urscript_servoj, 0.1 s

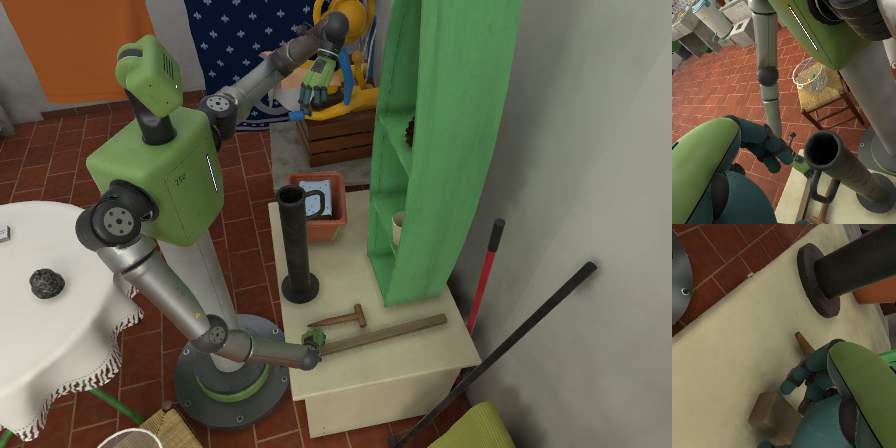R joints 36 9 -82 36 113 -45 -140, 437 -21 21, 27 21 -94, -60 80 0, 30, tips 15 16 125, 15 78 125, 6 43 74, -10 40 66, -21 39 60. L joints 75 87 -36 111 142 -108 -53, 292 364 734, 0 0 -100, 16 99 0, 52, tips 15 -13 124, 24 -80 126, 7 -81 125, -10 -40 67, -21 -39 59. Camera 741 -643 1411, -24 64 -73, 94 35 0
servoj([0.6327, 0.1628, -1.4327, 0.6199, 1.9800, -0.7905, -2.4358]) # right
rq_move(175) # right
set_thumb([0.015, 0.016, 0.125]) # right
set_index([0.015, 0.078, 0.125]) # right
set_middle([0.006, 0.043, 0.074]) # right
set_ring([-0.010, 0.040, 0.066]) # right
set_little([-0.021, 0.039, 0.060]) # right
servoj([1.3079, 1.5177, -0.6243, 1.9375, 2.4779, -1.8856, -0.9235]) # left
rq_move(117) # left
set_thumb([0.015, -0.013, 0.124]) # left
set_index([0.024, -0.080, 0.126]) # left
set_middle([0.007, -0.081, 0.125]) # left
set_ring([-0.010, -0.040, 0.067]) # left
set_little([-0.021, -0.039, 0.059]) # left

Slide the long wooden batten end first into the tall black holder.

servoj([0.6332, 0.1642, -1.4344, 0.6231, 1.9784, -0.7877, -2.4323]) # right
rq_move(188) # right
set_thumb([0.015, 0.021, 0.124]) # right
set_index([0.015, 0.073, 0.125]) # right
set_middle([0.006, 0.044, 0.074]) # right
set_thumb([0.015, -0.014, 0.124]) # left
set_index([0.024, -0.081, 0.126]) # left
set_middle([0.007, -0.080, 0.125]) # left
